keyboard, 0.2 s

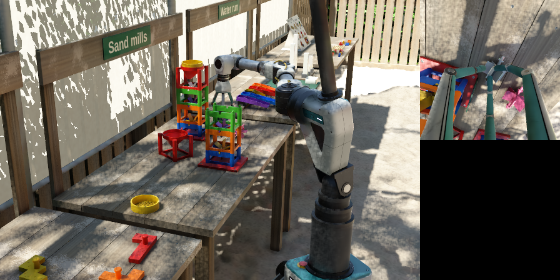R 67 844 2641, 0 100 -1, 86 -1 -51, 23, tips 0 -18 200, 16 9 199, -15 9 199. Base. Camera 903, 0 34 94, 100 0 0

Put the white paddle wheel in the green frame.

> f5 x8 thumb 0 3 -1 index -2 -1 -1 middle 2 -1 -1
